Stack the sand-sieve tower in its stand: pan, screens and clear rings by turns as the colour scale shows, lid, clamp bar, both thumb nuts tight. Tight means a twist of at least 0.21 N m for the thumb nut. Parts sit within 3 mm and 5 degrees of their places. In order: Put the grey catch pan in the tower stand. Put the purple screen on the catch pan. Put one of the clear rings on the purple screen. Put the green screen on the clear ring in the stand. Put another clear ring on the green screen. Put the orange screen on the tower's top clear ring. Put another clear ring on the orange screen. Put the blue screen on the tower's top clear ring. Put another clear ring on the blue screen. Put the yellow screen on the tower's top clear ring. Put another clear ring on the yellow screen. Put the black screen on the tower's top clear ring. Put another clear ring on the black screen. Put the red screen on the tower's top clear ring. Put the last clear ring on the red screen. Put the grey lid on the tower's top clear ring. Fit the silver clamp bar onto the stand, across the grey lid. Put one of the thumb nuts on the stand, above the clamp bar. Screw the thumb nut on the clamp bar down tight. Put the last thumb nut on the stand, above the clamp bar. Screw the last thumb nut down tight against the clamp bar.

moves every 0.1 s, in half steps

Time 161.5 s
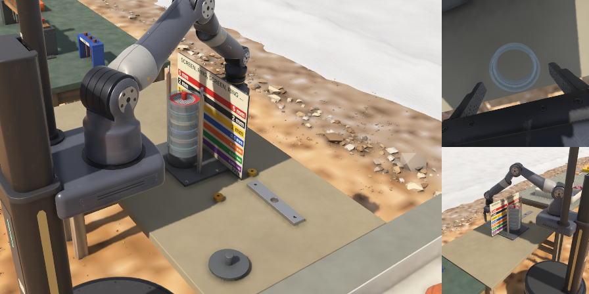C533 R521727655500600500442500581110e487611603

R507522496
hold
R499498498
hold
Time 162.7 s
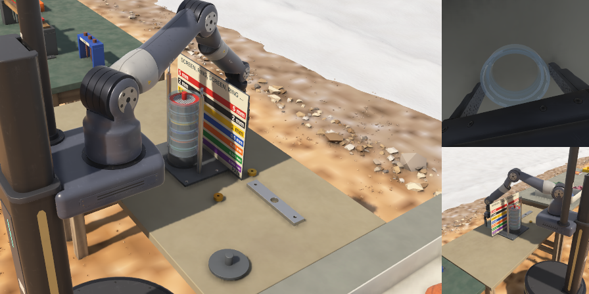C533 R522740656500600500441500581110e489620606

hold
R501500497
R501498497500500500482
hold
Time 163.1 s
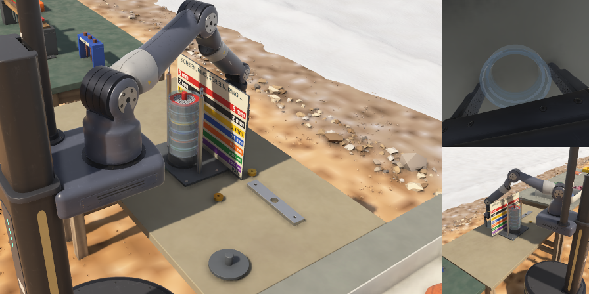C533 R522740655500600500441500581104e489621606

R499498498
hold
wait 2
R498472497
R497442495
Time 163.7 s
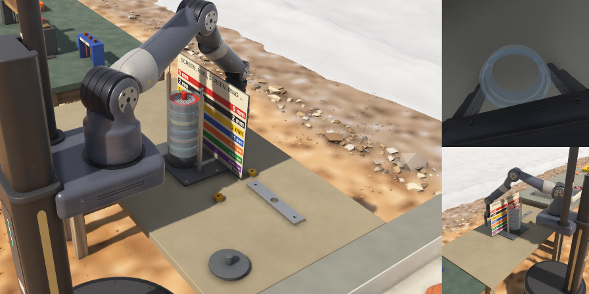C533 R522736655500600500441500581103e489619606

R498416492
R494406485
R492398482500502500500
R490396480
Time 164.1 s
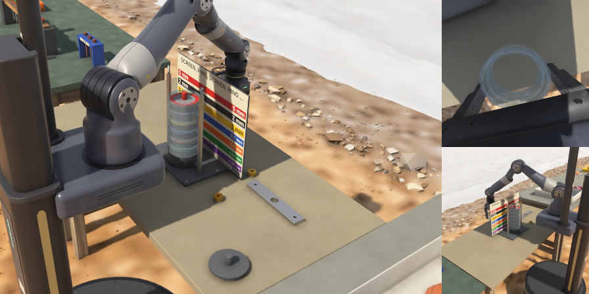C533 R520716653500600500442500581103e485604601

R490396480
R488398477
R487398475
R485396474
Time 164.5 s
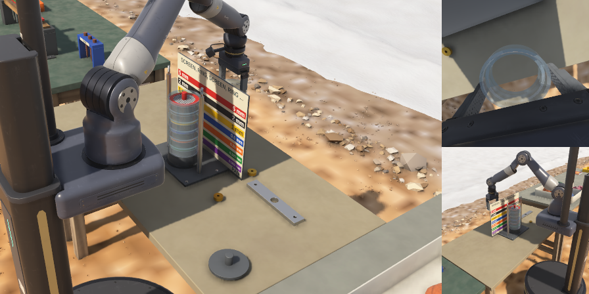C533 R518694648500600500442500581103e480588592

R485400474
R482400474
R481402472
R479402468
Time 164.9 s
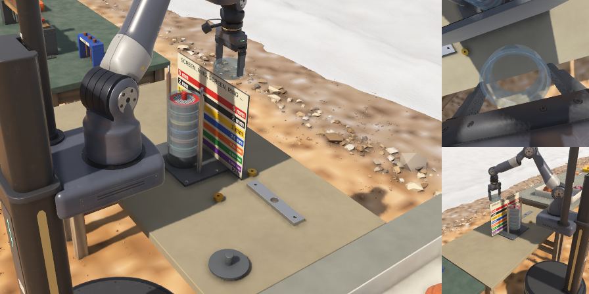C533 R514672643500600500442500582103e473575582

R470410462
R461422454
R445446442
R431470431
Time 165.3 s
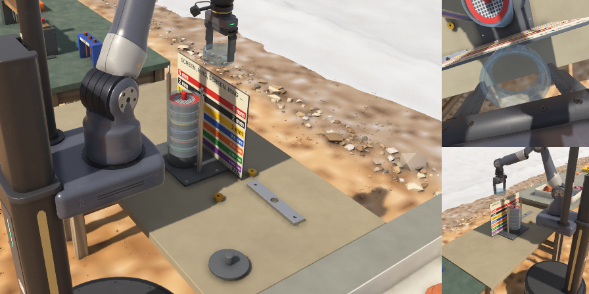C533 R504658632500600500442500581103e463565569

R425488428
R425500428
R430516432
R437532437
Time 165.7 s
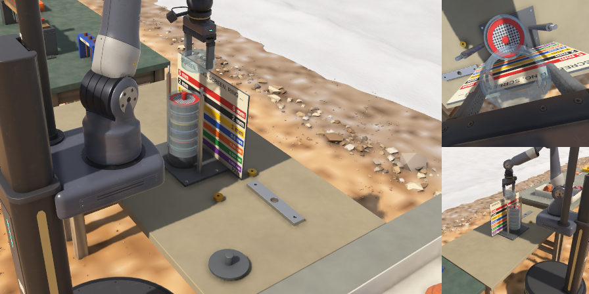C533 R488660617501600500442500582103e452558556

R450550451
R465556465
R474554476
R481542483501498502500
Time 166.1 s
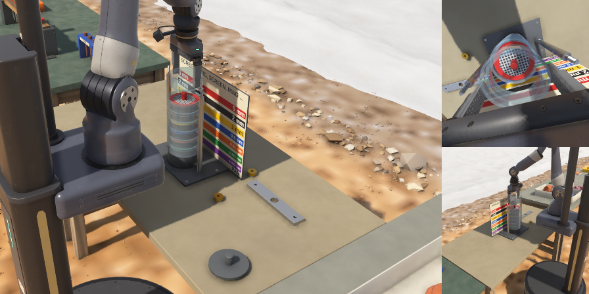C533 R481672610500600500442500581103e450557554

R490522492
R498504497500500500500
R501498497
hold
hold
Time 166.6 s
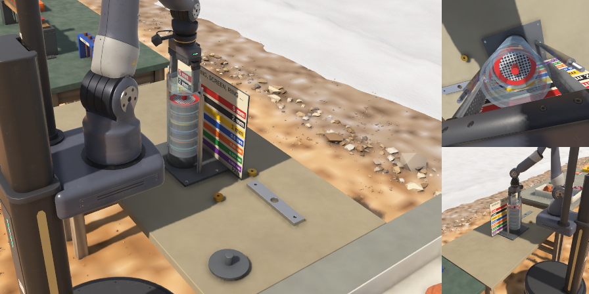C533 R480674609500600500442500581103e451557555

hold
R502508499
R502518499
R502526499
R501526497
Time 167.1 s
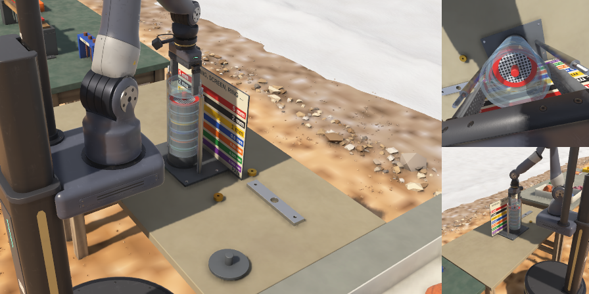C533 R480677609500600500442500581103e452558557

R501522497
R501516497
R502510499
R499504498
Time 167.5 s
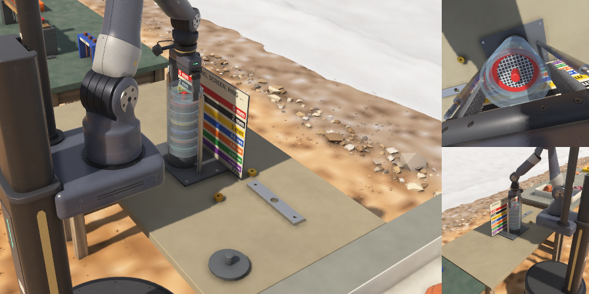C533 R480681609500600500442500581103e454559560

R499500498
hold
hold
R501500497500500500510
hold
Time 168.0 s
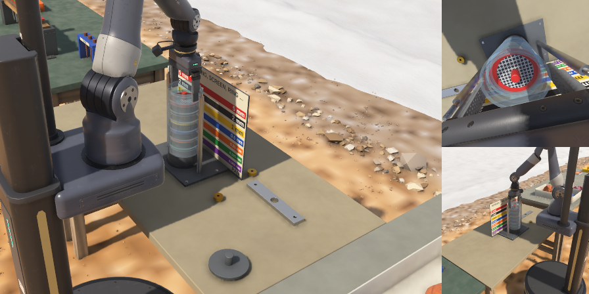C533 R480681609500600500442500581105e454559560

hold
hold
R495486496
R486460488
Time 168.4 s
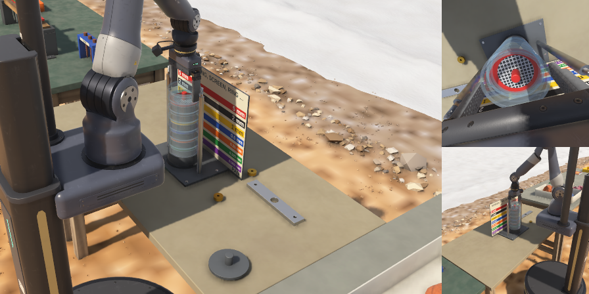C533 R480681609500600500442500581110e453559559

R478446471500500500460
R475450450500502500460
R485466428500502500460
R508484407500502500460
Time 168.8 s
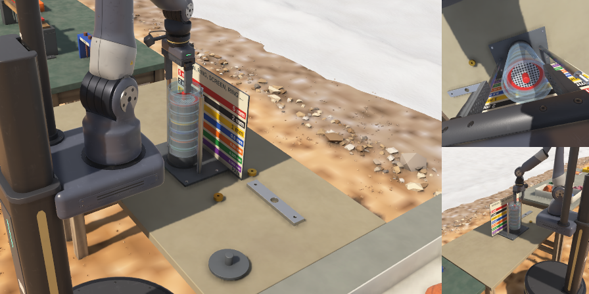C533 R476671599500600500442500582090e445555544

R525502397500502500460
R534514396500500500460
R536522397498500501468
R540528399
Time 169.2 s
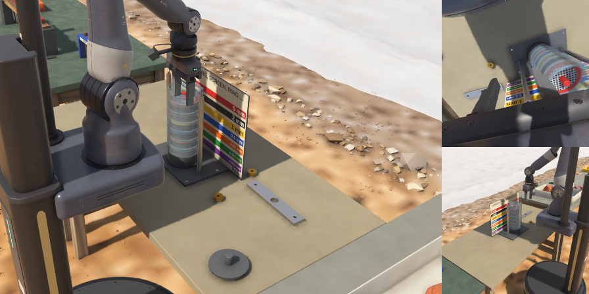C533 R482673577499600501443499582054e440554535

R541534401
R543538400
R543542404
R545548408499498498500
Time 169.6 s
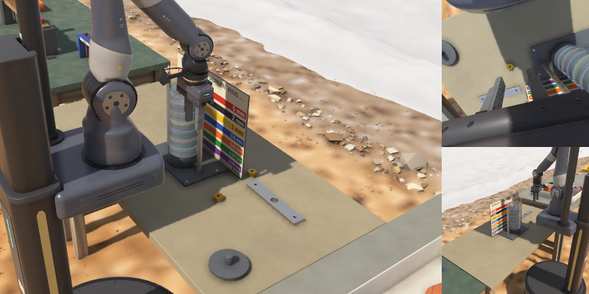C533 R490681556499600501443498582040e445554536

R545556411
R542564414
R537568417496500498500
R531572419
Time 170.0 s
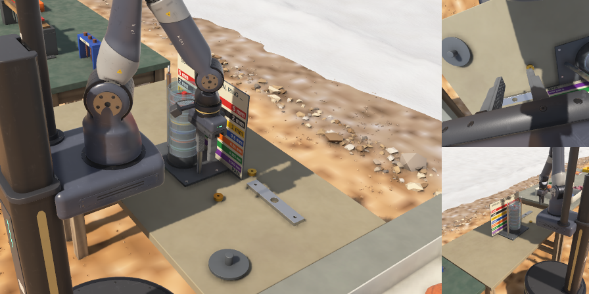C533 R499694538499600501442499582040e465558535

R528572418497498499500
R532570416
R533568415
R534568417
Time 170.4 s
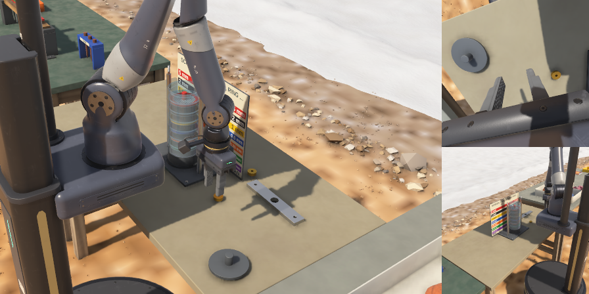C533 R505709521499600501442499581040e487568524

R534566417
R532562413
R528556414
R522550419
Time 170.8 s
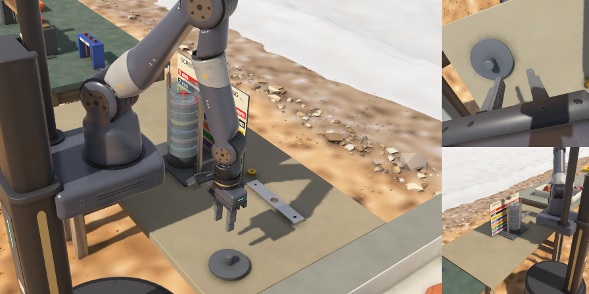C533 R512722502499600501442499581040e498580508

R518542433
R513532448
R508520467
R503508486
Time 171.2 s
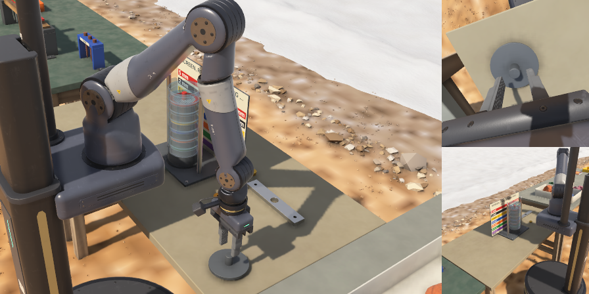C533 R515729491500600501442499581040e501588498

R501502497
hold
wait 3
R499498503
hold
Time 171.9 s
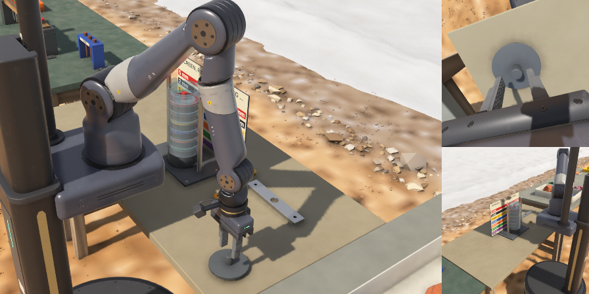C533 R515730490500600500442499581040e501588498

hold
hold
R499506503
R500516504
R500530504
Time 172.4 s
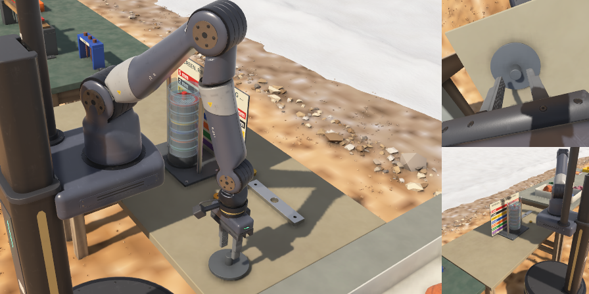C533 R515731491500600500442500581040e502589498

R499540503
R500538500
R500526500
R500514500
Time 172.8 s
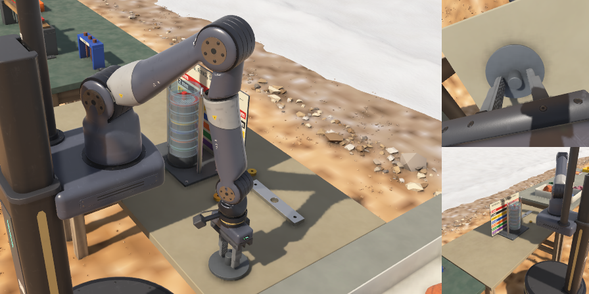C533 R516739491500600500442499581040e506596496

R498506501
R498502501
R498500501500500500470
hold
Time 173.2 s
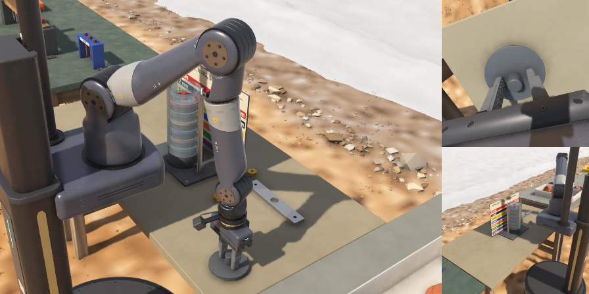C533 R516740491500600500442499581037e507597496

hold
hold
hold
hold
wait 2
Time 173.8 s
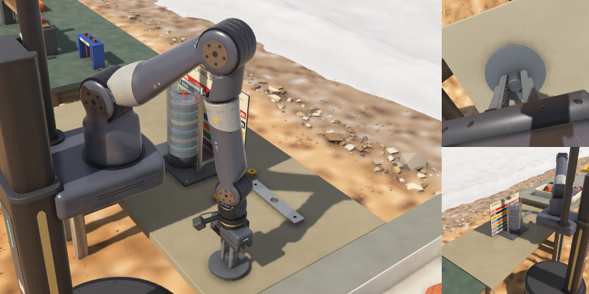C533 R516740491500600500442499581021e507597496

R499472505
R496444516
R490428538
R484426559
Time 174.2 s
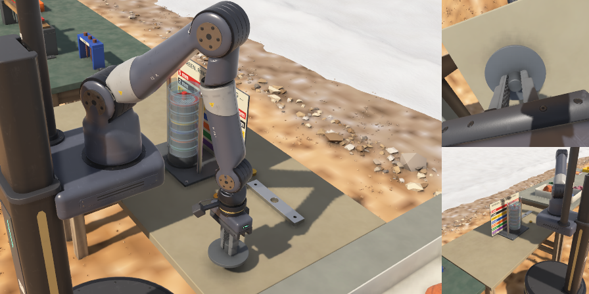C533 R515730495500600500442500581021e502588501

R478428573
R477430579
R474432578
R473432579
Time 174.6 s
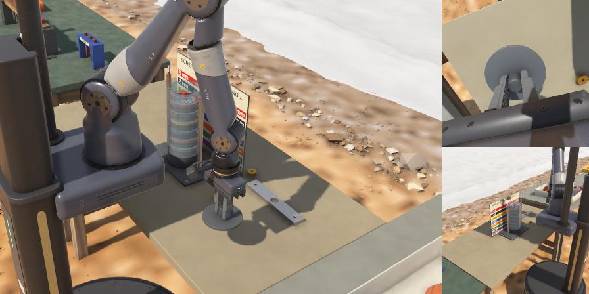C533 R510715512500600500442500581021e493573517

R471430580
R470430578
R470430578
R470432578
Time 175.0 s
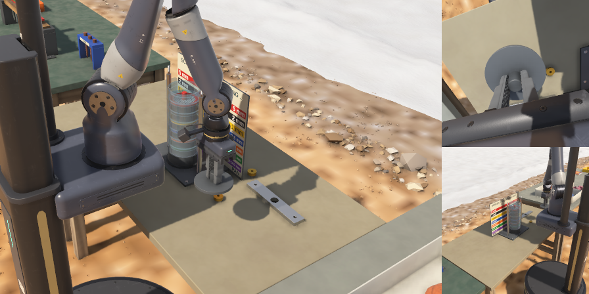C533 R503700529500600499442500581021e475561531

R473432579
R471430580
R470430578
R471430580
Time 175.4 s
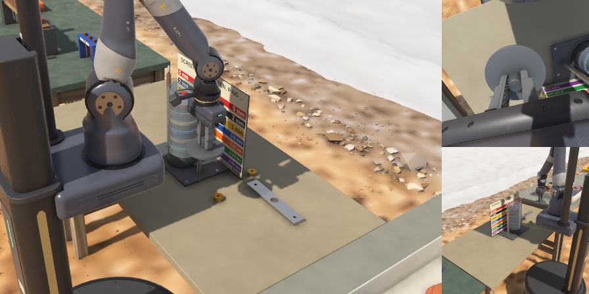C533 R497685546500600499442501581021e452555536

R472430577
R468430575503500501500
R465430574
R462430576
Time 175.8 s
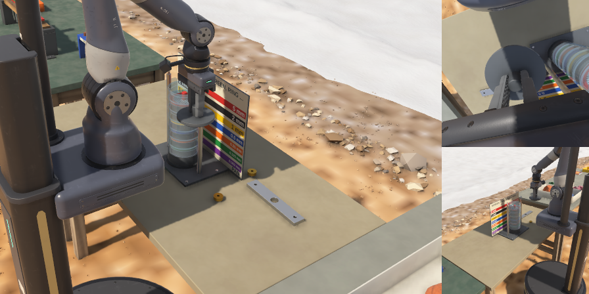C533 R489670562501600499442501581021e435554531

R462436581
R461444584
R466458592
R471474601
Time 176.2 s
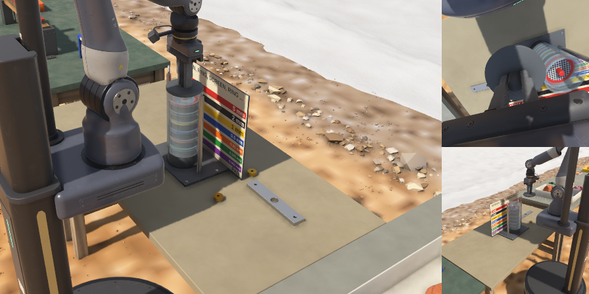C533 R481658580501600499442501581021e433554527

R479494606
R485512604
R499532589
R511542573
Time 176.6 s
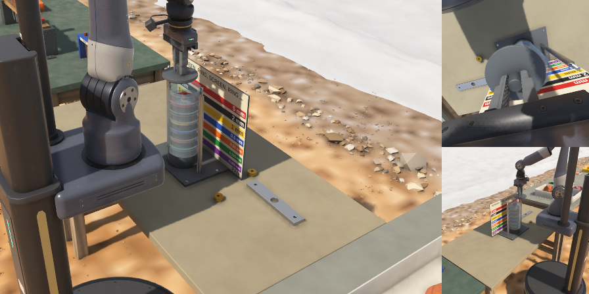C533 R478660601501600499442501581021e443554540

R516542554
R514536536
R508520518
R503506505
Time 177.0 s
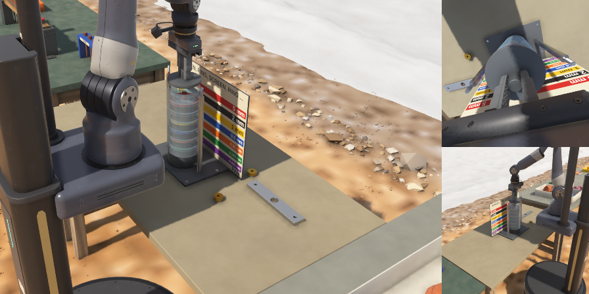C533 R480668609500600499442501581021e449556551

hold
hold
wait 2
R502498496
hold
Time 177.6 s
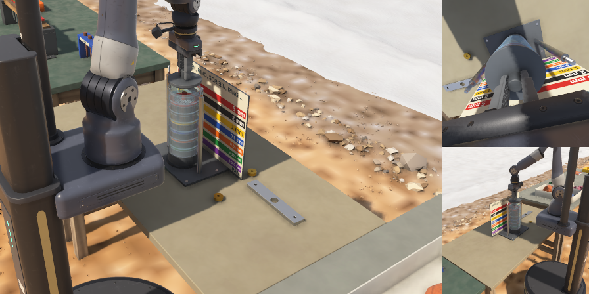C533 R480668609500600500442500581021e449556551

hold
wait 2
R501500497
R501510497
R501522497
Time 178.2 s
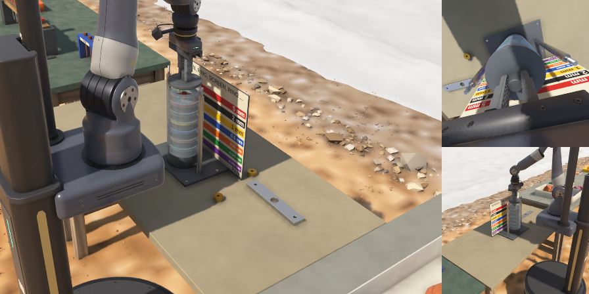C533 R481669609500600500442500581021e449556552

R499522498
R500516500
R500510500
R501504497
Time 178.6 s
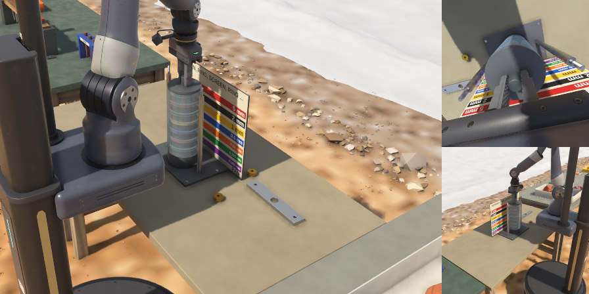C533 R480673609500600500442500581021e451557554

R501500497
hold
hold
R499500498500500500512
hold
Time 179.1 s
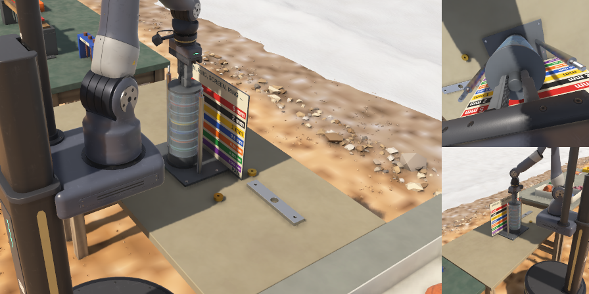C533 R480673609500600500442500581027e451557555

hold
R502498499
R497484495
R486460488
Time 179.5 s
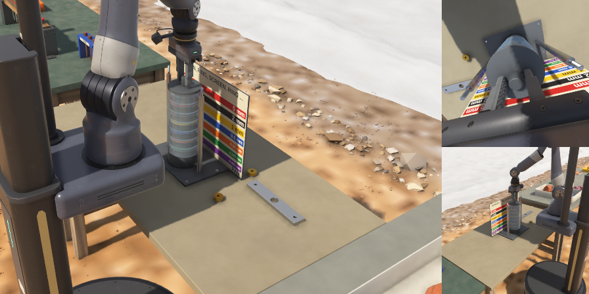C533 R480671608500600500442500581033e450557554

R482452469501494502527
R484464446500484500500
R498486427500476500500
R514508415500468500500
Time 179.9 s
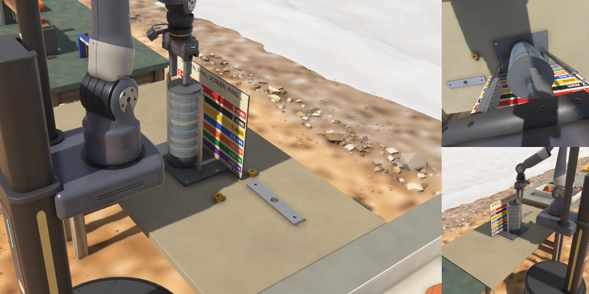C533 R478665596500600500431500572055e443554541

R533528418500464500500
R545540431499462498500
R555548444499462498500
R563554453499462498500
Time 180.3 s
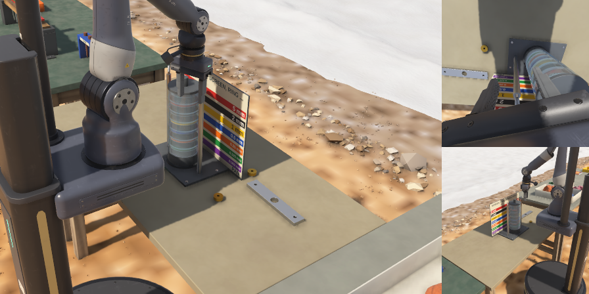C533 R488674582500600501413499550060e445554540

R568558462497464499500
R570560465499462498500
R571562467499462498500
R573564466499462498500
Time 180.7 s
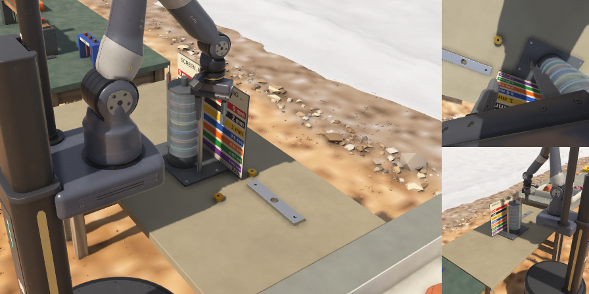C533 R502687574499600500403499524060e461558548

R574564468499464498500
R572564469499464498500
R573566470499462498500
R576568471499462498500
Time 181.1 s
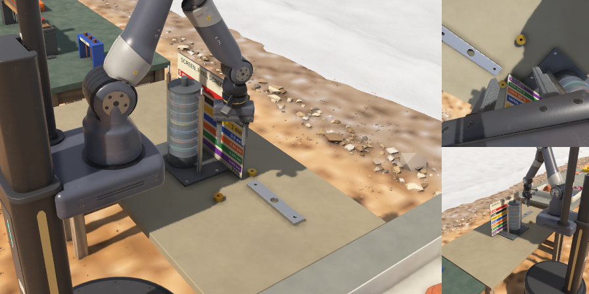C533 R518701568499600500400499496060e481566552

R576568471499462498500
R575566474501462497500
R575568477501462497500
R575568477499464498500
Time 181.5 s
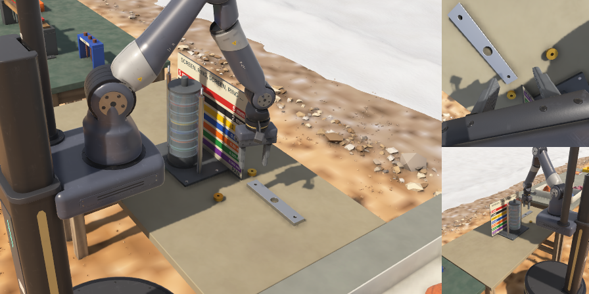C533 R535716563500600500405500468060e499579552

R573564478499466498500
R567558479500468500500
R554550482500472500500
R543538486499478498500
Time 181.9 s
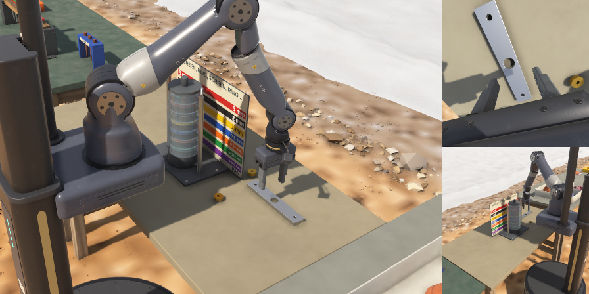C533 R548729558499600500415499447060e512593550

R527524491501486497500
R511510496501494497500
hold
hold
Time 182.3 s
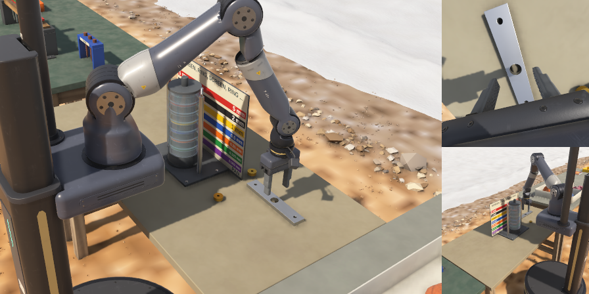C533 R551731558500600500418500443060e515596549

R498498501500500500500
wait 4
R497498499
hold
hold
hold
R497528502
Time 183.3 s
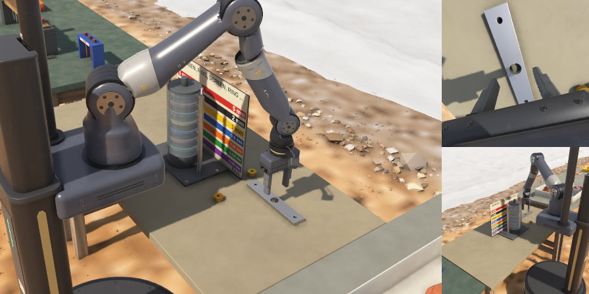C533 R551731558500600500418500443060e514596550

R497554502
R498548501
R500528500
R499522498
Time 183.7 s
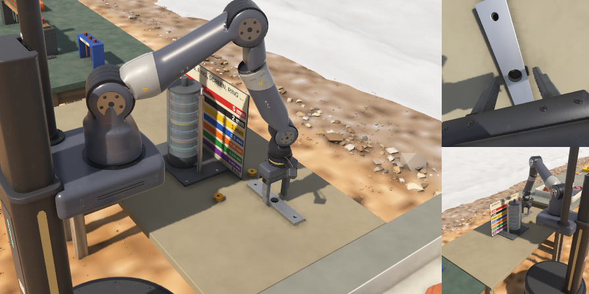C533 R551740558500600500418500443060e519604551

R499520498
R500514500
hold
R497502499
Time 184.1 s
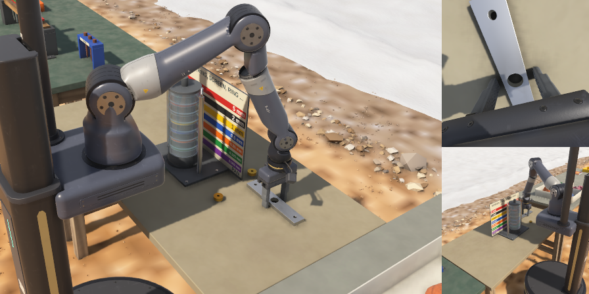C533 R551744558500600500418500443060e520606551

R497500499500500500470
hold
hold
R499498498
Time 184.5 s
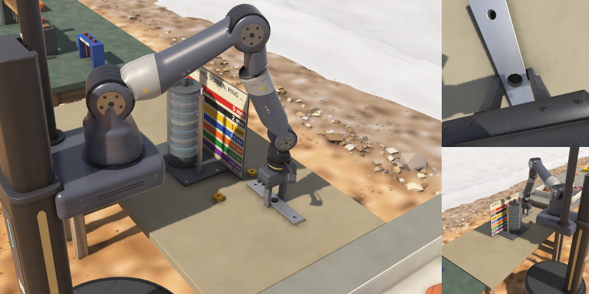C533 R551744558500600500418500443040e520607551

hold
hold
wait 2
R492470495
R485442490500498500500
